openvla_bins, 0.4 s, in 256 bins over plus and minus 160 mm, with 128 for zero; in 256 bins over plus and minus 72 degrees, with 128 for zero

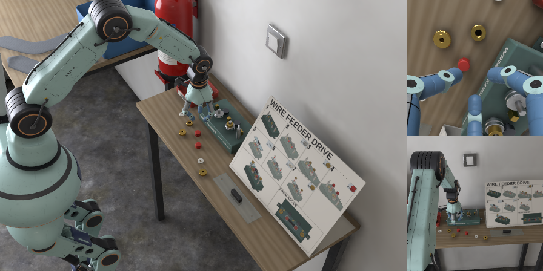R -15 -73 1811, 0 68 73, 90 -31 29, 35, tips 0 -25 146, 22 13 147, -23 13 147. Base. Camera 1361, 1 -68 -73

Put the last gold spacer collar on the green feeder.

102 136 168 128 139 140 64 128 128 128 128 128 128 128 128 128 128 128 128
